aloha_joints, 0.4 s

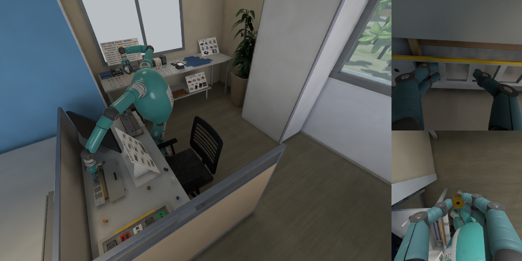R joints 103 117 -75 128 -65 96 5, 279 -397 1100, 0 -1 -100, -86 -50 1, 14, tips 0 -15 145, 12 16 146, -12 15 146. L joints 56 93 -107 53 -30 41 67, 303 767 786, 16 9 -98, -49 87 0, 60, tips 0 39 145, 12 -38 147, -12 -38 147. Torso joints 477. Base. Camera -430 1468 1815, -1 -75 -66, -100 4 -3
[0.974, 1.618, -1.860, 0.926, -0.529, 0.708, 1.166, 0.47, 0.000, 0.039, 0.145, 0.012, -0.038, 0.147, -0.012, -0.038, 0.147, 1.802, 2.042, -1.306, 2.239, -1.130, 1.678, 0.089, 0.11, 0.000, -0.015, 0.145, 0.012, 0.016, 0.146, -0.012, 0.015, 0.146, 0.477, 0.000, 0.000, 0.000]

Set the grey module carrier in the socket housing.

[1.158, 1.804, -1.854, 1.077, -0.749, 0.821, 1.299, 0.36, 0.000, 0.018, 0.140, 0.012, -0.021, 0.144, -0.012, -0.020, 0.144, 1.802, 2.042, -1.306, 2.239, -1.130, 1.678, 0.089, 0.00, 0.000, -0.004, 0.141, 0.012, 0.006, 0.142, -0.012, 0.007, 0.143, 0.477, 0.000, 0.000, 0.000]
